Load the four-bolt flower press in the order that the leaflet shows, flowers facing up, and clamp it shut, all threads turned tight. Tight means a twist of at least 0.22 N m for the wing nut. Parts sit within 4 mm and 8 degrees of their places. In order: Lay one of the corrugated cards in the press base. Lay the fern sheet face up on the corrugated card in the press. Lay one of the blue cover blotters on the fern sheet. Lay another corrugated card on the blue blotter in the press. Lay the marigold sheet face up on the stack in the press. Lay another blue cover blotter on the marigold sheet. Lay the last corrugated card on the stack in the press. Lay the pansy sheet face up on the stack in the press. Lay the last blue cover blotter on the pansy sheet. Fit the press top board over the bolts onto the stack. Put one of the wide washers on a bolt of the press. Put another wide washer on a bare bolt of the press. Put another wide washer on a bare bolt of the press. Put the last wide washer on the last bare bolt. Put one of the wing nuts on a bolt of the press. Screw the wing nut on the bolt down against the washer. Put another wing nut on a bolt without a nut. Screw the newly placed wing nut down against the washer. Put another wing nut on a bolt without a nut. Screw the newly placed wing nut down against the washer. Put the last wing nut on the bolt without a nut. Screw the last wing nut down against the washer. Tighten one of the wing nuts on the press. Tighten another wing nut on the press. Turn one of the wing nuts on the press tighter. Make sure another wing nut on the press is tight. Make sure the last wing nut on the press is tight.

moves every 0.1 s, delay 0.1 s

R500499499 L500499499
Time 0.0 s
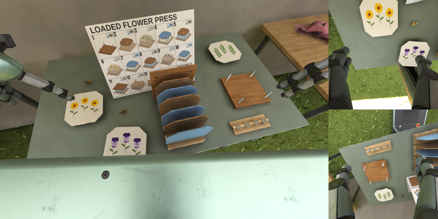C563 R586561294500600500400500496126t500425646i512574647m488574647e636524235 L416577297500600500600500504126t500575645i512426647m488426647e375503231

hold
L503500499500498498500
L507501500500495496500
L511501502499493493500
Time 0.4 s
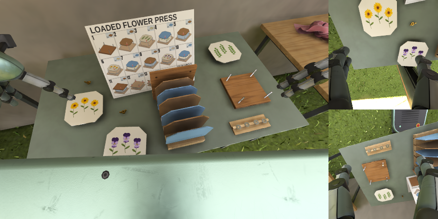C563 R586561294500600500400500496126t500425646i512574647m488574647e635523235 L417577297502600500600498506126t500575645i512426647m488426647e375503231

L515500504499490490500
L519500505498486487500
L524499507497482484500
L527497509496479482500
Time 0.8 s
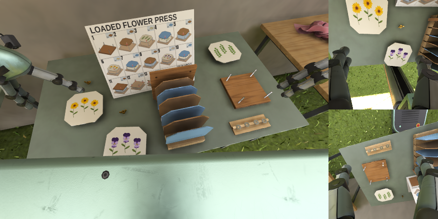C563 R586561294500600500400500496126t500425646i512574647m488574647e635523235 L425578299519598499596482524126t500575645i512426647m488426647e374504233

L529495512494476480500
L529492516492473478500
L529488520490469475500
L528485525487466473500
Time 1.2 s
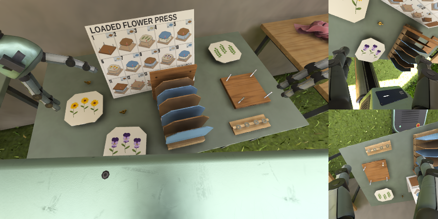C563 R586561294500600500400500496126t500425646i512574647m488574647e635523235 L438575306548588502570461560126t500575645i512426647m488426647e373506236

L523483530484465472500
L518480536481462471500
L512478542478459470500
L503479546476458468500
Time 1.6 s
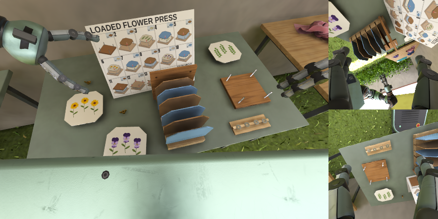C563 R586561294500600500400500496126t500425646i512574647m488574647e635523235 L448567321576563518508464593126t500575645i512426647m488426647e370511240

L493482549474458467500
L483485553472457466500
L474490553471457465500
L468495549472457466500
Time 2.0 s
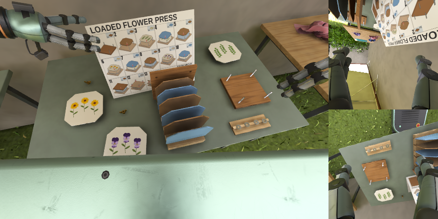C563 R586561294500600500400500496126t500425646i512574647m488574647e636523235 L444559344579537549443515581126t500575645i512426647m488426647e368516244

L464500543474458469500
L463503533476461472500
L466506523479464477500
L470507514483467482500
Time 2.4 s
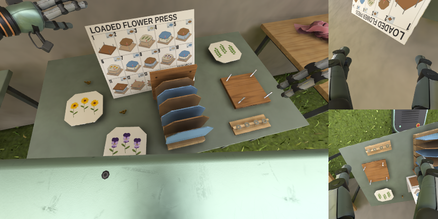C563 R586561294500600500400500496126t500425646i512574647m488574647e636523235 L427560362554530579430568522126t500575645i512426647m488426647e367519246

L473508505485470486500
L474508499485472488500
L478509493486475491500
L479509489488476493500
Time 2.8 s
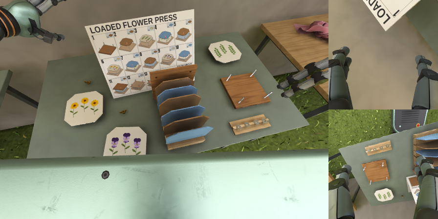C563 R586561294500600500400500496126t500425646i512574647m488574647e635523235 L416564365528540587445581480126t500575645i512426647m488426647e368517245

L481509485489477495500
L482509482489479496500
L483508480490481497500
L485508479491482498500
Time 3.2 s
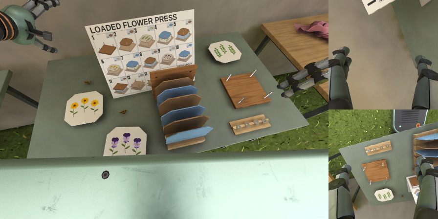C563 R586561294500600500400500496126t500425646i512574647m488574647e635523235 L406569358499556583467578447126t500575645i512426647m488426647e369513244

L486508478491484499500
L488507479492486499500
L490506480493488500500
L491504483494489500500
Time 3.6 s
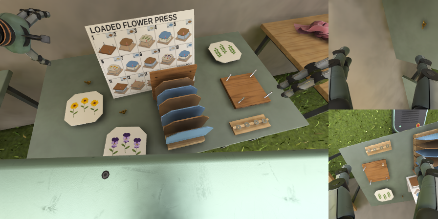C563 R586561294500600500400500496126t500425646i512574647m488574647e635523235 L401573350484565575481572433126t500575645i512426647m488426647e370511242

L493502485495491500500
L495502487496493500500
L496501491498495500500
L497500495
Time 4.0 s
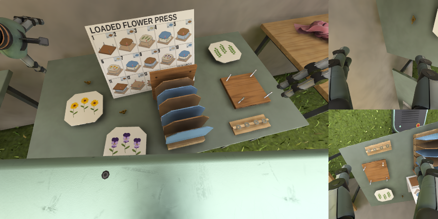C563 R586561294500600500400500496126t500425646i512574647m488574647e635523235 L397575343474570566491566426126t500575645i512426647m488426647e371509241

hold
hold
L500499499
hold
hold
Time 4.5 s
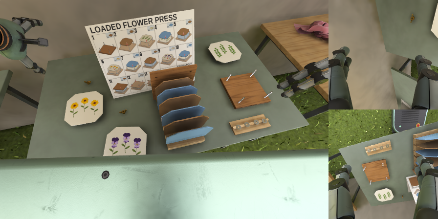C563 R586561294500600500400500496126t500425646i512574647m488574647e635523235 L397575343473570566492566426126t500575645i512426647m488426647e371510241

R500497499e501499501 L500497499
R500493499e501495501 L500492499499500500500e503487501
R500488499e500489500 L500488498e503483501
R500484498e500484500 L500484498e501483501
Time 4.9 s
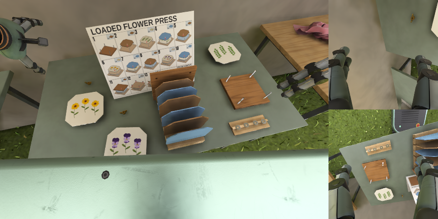C563 R586561294500600500400500496126t500425646i512574647m488574647e636524235 L397575343473571565492566425126t500575645i512426647m488426647e372509241

R500479498e498477498 L500479499e500480500
R500475499e495467493 L499475499e502476499
R500473499e492461490 L499473499e503474498
R499477499e497472496 L500477499e501478500
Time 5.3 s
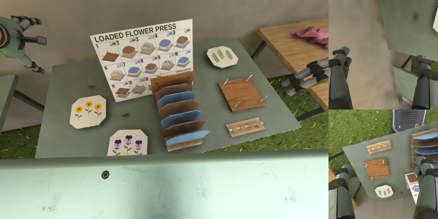C563 R586560294500600500400500496126t500425646i512574647m488574647e634522234 L397573343473571565492565425126t500575645i512426647m488426647e372509241

R499479499e500480500 L500479499e500480501
R500479500e501480501 L500479499e500479501
R500479499e501481501 L500478499e500479500
R500479498e500480500 L500478498e500479500
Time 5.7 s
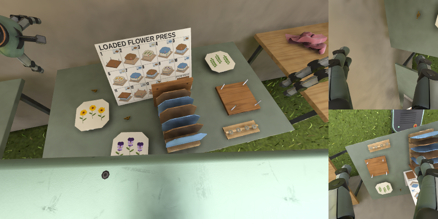C563 R586559294500600500400500496126t500425646i512574647m488574647e633519233 L397573343473571565492566425126t500575645i512426647m488426647e372507241

R500479498e500480500 L500479498e500480500
R500479499e499478499 L500479498e500480500
R500479499e500479500 L500479499e500479501
R500478499e500478500 L500478499e501478501
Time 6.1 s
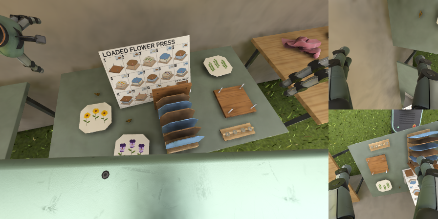C563 R586559294500600500400500496126t500425646i512574647m488574647e633519232 L397573343473571565492566425126t500575645i512426647m488426647e372507240

R500477499e499477499 L500478499e500478500
R500479499e501481501 L500479499e499480501
R500479498e502482502 L500479499e499479501
R500479498e501481501 L500479499e500479501
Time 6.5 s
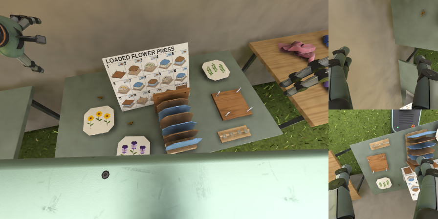C563 R586559294500600500400500496126t500425646i512574647m488574647e633520232 L397573343473571565492566425126t500575645i512426647m488426647e372508240

R500479499e500480500 L500479499e500480500
R500478499e499477499 L500477498e500479500
R500478499e499477499 L500477498e500479500
R500477498e499477499 L500477499e501477500
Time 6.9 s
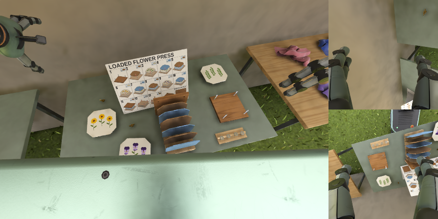C563 R586559294500600500400500496126t500425646i512574647m488574647e633520232 L397573343473571565492566425126t500575645i512426647m488426647e372508240

R500480498e501482501 L500480499e500479501
R500481499e501482501 L500481499e500481501
R500481499e501483502 L500480499e499481501
R500483499e505491507 L500482499e498483502
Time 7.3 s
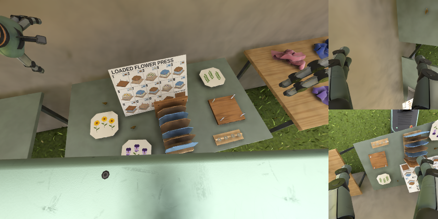C563 R586560294500600500400500496126t500425646i512574647m488574647e634520233 L397573343473571565492566425126t500575645i512426647m488426647e372508241

R500487498e507500510 L500487498e497488502
R500492498e504500506 L500492498e498493501
Re501499501
hold
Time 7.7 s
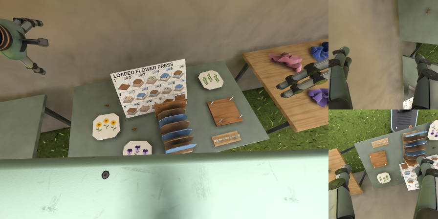C563 R586561294500600500400500496126t500425646i512574647m488574647e636524236 L397575343473571565492566425126t500575645i512426647m488426647e371509241

R500499498
hold
L500499499
hold
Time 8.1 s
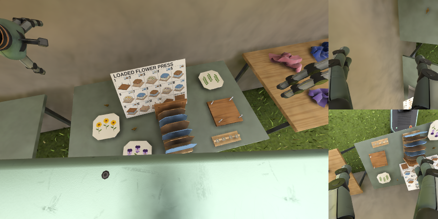C563 R586561294500600500400500496126t500425646i512574647m488574647e636524236 L397575342473571565492566425126t500575645i512426647m488426647e371509241

B499496501
B498491501
B497485502
B496479503
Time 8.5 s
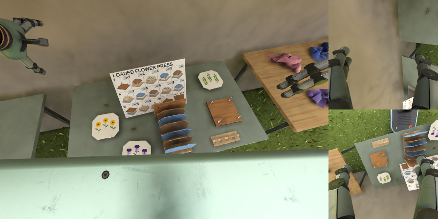C563 R586561294500600500400500496126t500425646i512574647m488574647e637524235 L397575343473571565492565425126t500575645i512426647m488426647e373508241

B495473504
B494467504
B493463505
B492458506
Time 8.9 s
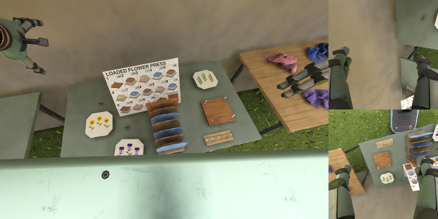C563 R586561294500600500400500496126t500425646i512574647m488574647e634524236 L397575343473571565492566425126t500575645i512426647m488426647e370508242

B491454507
B491450507
B490445508
B489441509
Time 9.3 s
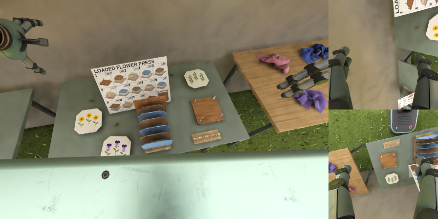C563 R586561294500600500400500496126t500425646i512574647m488574647e636524235 L397575343473571565492566425126t500575645i512426647m488426647e372508241

B489439509
B488435509
B488432509
B487431510
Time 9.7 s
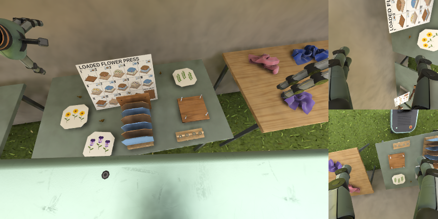C563 R586561294500600500400500496126t500425646i512574647m488574647e636524235 L397575343473571565492566425126t500575645i512426647m488426647e372508241

B487430510
B486428510
B487427510
B487429510
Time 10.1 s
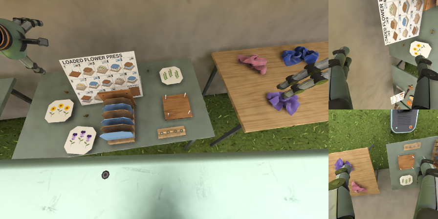C563 R586561294500600500400500496126t500425646i512574647m488574647e632524236 L397575343473571565492566425126t500575645i512426647m488426647e368508242

B487428511
B487430510
B487429510
B487432510
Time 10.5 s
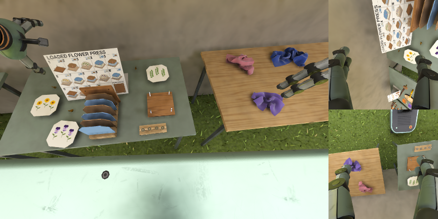C563 R586561294500600500400500496126t500425646i512574647m488574647e632524236 L397575343473571565492566425126t500575645i512426647m488426647e368508242

B488433510
B488435509
B489439509
B490444508
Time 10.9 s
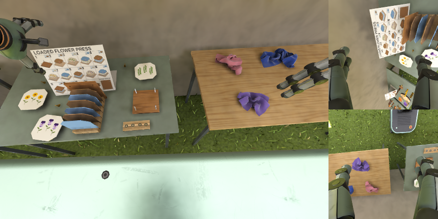C563 R586561294500600500400500496126t500425646i512574647m488574647e632524236 L397575343473571565492566425126t500575645i512426647m488426647e368508242

B490447507
B491452507
B492457507
B493461506
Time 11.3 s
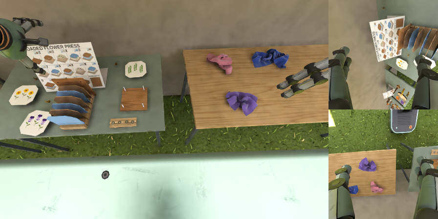C563 R586561294500600500400500496126t500425646i512574647m488574647e632524236 L397575343473571565492566425126t500575645i512426647m488426647e369508242

B493464505
R499499499 B494470504
B495476503
B496482502
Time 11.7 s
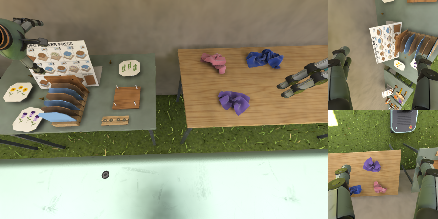C563 R586561294500600500400500496126t500425646i512574647m488574647e633524236 L397575343473571565492566425126t500575645i512426647m488426647e369508242

B498487502
B499493501
hold
hold
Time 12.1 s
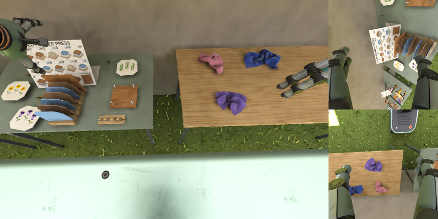C563 R586561294500600500400500496126t500425646i512574647m488574647e635524236 L397575343473571565492566425126t500575645i512426647m488426647e371508241

hold
hold
hold
hold
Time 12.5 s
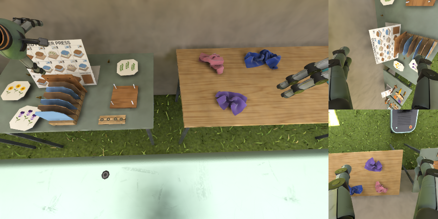C563 R586561294500600500400500496126t500425646i512574647m488574647e636524235 L397575343473571565492566425126t500575645i512426647m488426647e372508241

hold
hold
hold
hold
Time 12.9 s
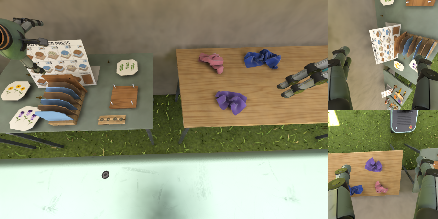C563 R586561294500600500400500496126t500425646i512574647m488574647e635524235 L397575343473571565492566425126t500575645i512426647m488426647e371508241

L498498499
L494497501501499501500
L487495505501498501500
L478493508501498502500
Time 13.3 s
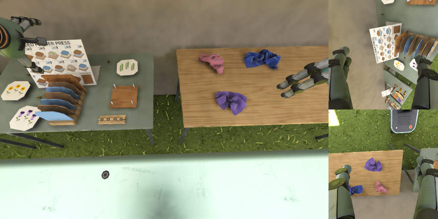C563 R586561294500600500400500496126t500425646i512574647m488574647e636524235 L395574343472570565492566425126t500575645i512426647m488426647e371509241

L470492509501497503500
L462492509500495503500
L455494508499494503500
L450498506497494503500
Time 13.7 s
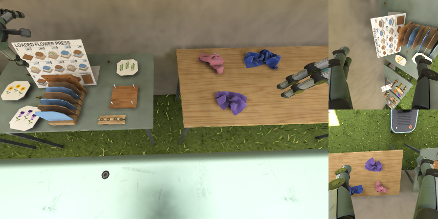C563 R586561294500600500400500496126t500425646i512574647m488574647e636524235 L380571348465569563494566425126t500575645i512426647m488426647e367518240

L447504502495493502500
L445512497494493501500
L444521493491493500500
L446531488488494498500
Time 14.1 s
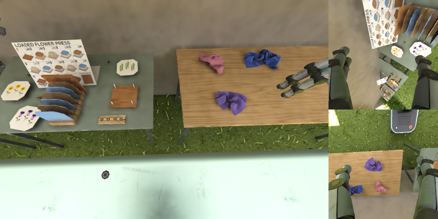C563 R586561294500600500400500496126t500425646i512574647m488574647e636524235 L357575349459574554501559419126t500575645i512426647m488426647e362534240

L451538483487495496500e496549506
L460547480485497493500e498558505
L469553477484499491500e503548508
L479557476484500490500
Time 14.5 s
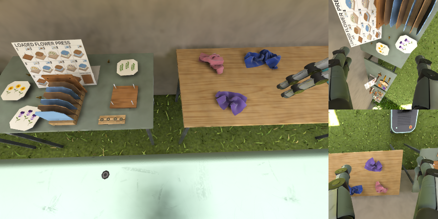C563 R586561294500600500400500496126t500425646i512574647m488574647e636524235 L337594341463587534509540409126t500575645i512426647m488426647e361553242

L489557476485502489500
L497554477486504488500
L504551479487505488500
L509545482488505489500
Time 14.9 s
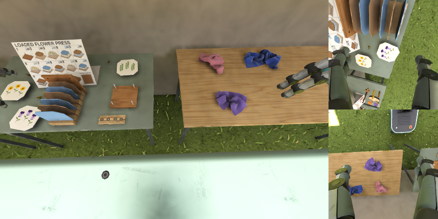C563 R586561294500600500400500496126t500425646i512574647m488574647e636524235 L333619331481597515510517402126t500575645i512426647m488426647e364569245

L511540484490504489500
L511530487493504491500
L510522489495503493500
L507513492496502495500
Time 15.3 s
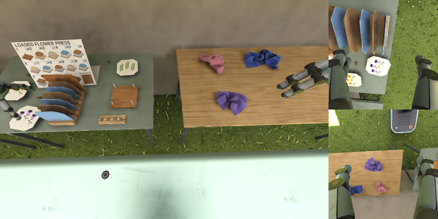C563 R586561294500600500400500496126t500425646i512574647m488574647e636524235 L338636325497600502505502400126t500575645i512426647m488426647e368581249

L504505496
hold
hold
hold
hold
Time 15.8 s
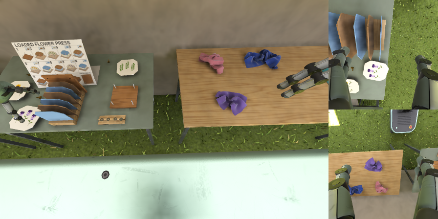C563 R586561294500600500400500496126t500425646i512574647m488574647e636524235 L339638323500600500504500400126t500575645i512426647m488426647e369583250

hold
L501497498
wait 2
Lt500499500i500502500m500502500
Lt500502498i500504500m500504500
Lt500488504i500519505m500519505
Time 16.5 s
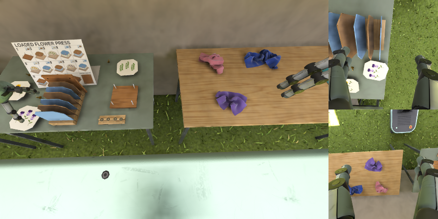C563 R586561294500600500400500496126t500425646i512574647m488574647e636524235 L339638323500600500504500400126t500575645i512427647m488427647e369583249

L500499499t500474508i500520505m500520505
Lt500474507i500521504m500521504
Lt500474504i500521502m500521502
Lt500483502i500521501m500521501
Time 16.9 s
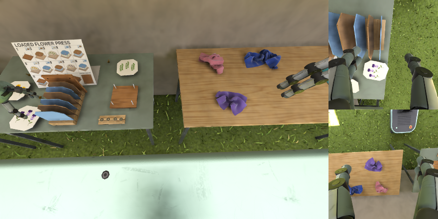C563 R586561294500600500400500496126t500425646i512574647m488574647e636524235 L339638323500600500504500400085t500551652i512449652m488449652e369583249

Lt500486500i500521499m500521499
Lt500490499i500519498m500519498
Lt500491498i500514497m500514497
Lt500490497i500511497m500511497
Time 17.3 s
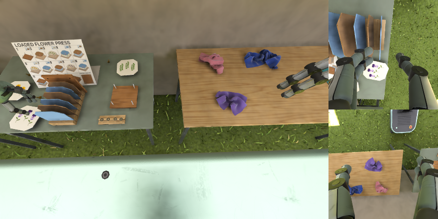C563 R586561294500600500400500496126t500425646i512574647m488574647e636524235 L339638323500600500504500400048t500536653i512471651m488471651e369583249

Lt500490496i500508496m500508496
Lt500490495
L500501501t500490495i500504498m500504498
L500511511t500493497
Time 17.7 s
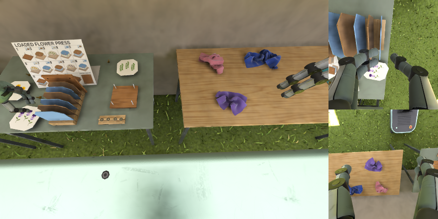C563 R586561294500600500400500496126t500425646i512574647m488574647e636524235 L339638323500600500504500400023t500523649i512483647m488483647e369583249

L499522522
L500528528i500501500m500501500
L501527527
L501515516
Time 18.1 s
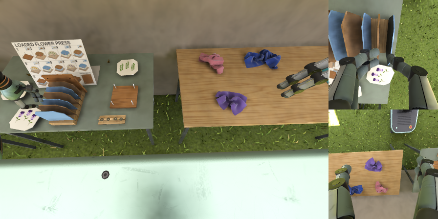C563 R586561294500600500400500496126t500425646i512574647m488574647e636523235 L339646332501600500504500400015t500517646i512484646m488484646e377590262

L500504504
L500499498501500501500
L500498497
hold
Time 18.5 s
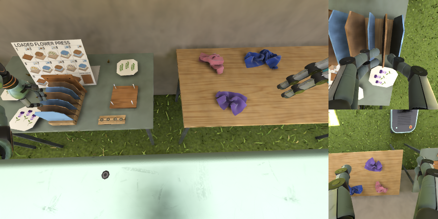C563 R586561294500600500400500496126t500425646i512574647m488574647e636524235 L339651336500600500504500400015t500517646i512485646m488485646e380592267

L500501499
L503511498500501500500
L504520497
L503523497500501500500
